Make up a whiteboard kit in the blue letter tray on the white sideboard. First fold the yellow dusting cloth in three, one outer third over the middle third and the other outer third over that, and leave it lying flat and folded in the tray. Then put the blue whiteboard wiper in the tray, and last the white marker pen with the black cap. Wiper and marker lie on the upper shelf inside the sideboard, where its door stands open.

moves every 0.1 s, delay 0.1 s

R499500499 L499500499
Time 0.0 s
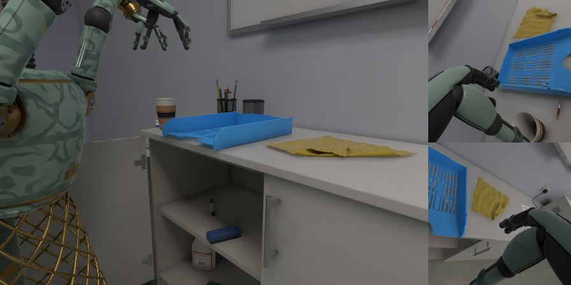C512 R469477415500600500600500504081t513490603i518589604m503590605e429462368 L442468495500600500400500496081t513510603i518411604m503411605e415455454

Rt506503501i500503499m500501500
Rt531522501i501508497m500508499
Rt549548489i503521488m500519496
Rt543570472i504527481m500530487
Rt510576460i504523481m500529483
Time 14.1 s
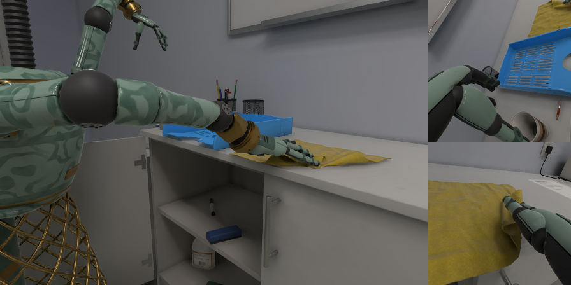C512 R529545393516582555599490486025t547587563i523620581m504630585e457503336 L442468495500600500400500496081t513510603i518411604m503411605e415455454

Li496500500m501547477
Li496500500m501543464
Lm503524467
Rm498497503 Lm502508481
Rm498497504
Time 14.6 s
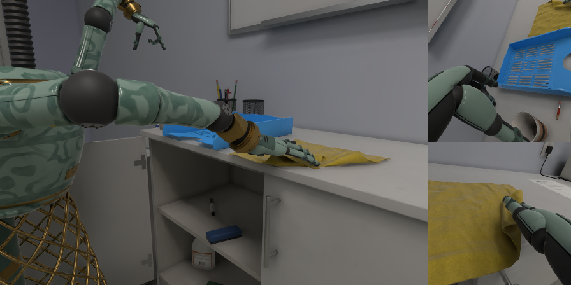C512 R529545393516582555599490486025t547587563i523620581m503629584e457503336 L442468495500600500400500496060t513511603i513412604m505463568e415455454

Lm500501495
Lm500500496
Rm498497504 L501500499
L505501499501502499500
L510503500501504498500
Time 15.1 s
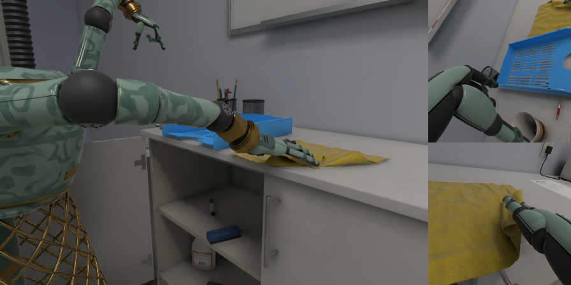C512 R529545393516582555599490486025t547587563i523620581m503630585e457503336 L442468495500600500400500497060t513511603i513412604m505463563e415455454

Rm498496504 L515505500501506498500
L521507500502507497500e506502501
L527509498502508496500e506502500
Rm499496504 L532510496502510495500e508503500
L537512495502512494500e510504501
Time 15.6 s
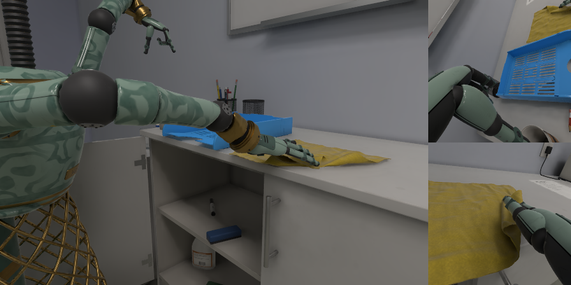C512 R529545393516582555598490486025t547587563i523620581m503629585e457503336 L454472495505600502401505510060t513511603i513412604m505463563e419457455

L541515492502513492500e512505501
L545518487501513491500e513506500
L549519482500513491500e514507500
L551521477498513490500e515507501
Rm498497504 L552523471497513490500e515508500
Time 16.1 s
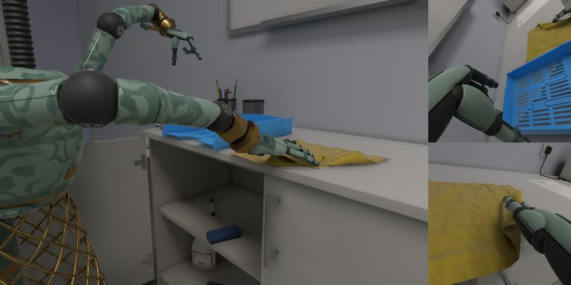C512 R529545393516582555598490486025t547587563i523620581m504629585e457503336 L480481488520598500408519534060t513511603i513412604m505463563e425460455

L551525465496512489500e515509500
L550527458494511489500e515510499
L547528452492509490500e516511499
L543529447491508491500e516511499
L538529441489507493500e516512498
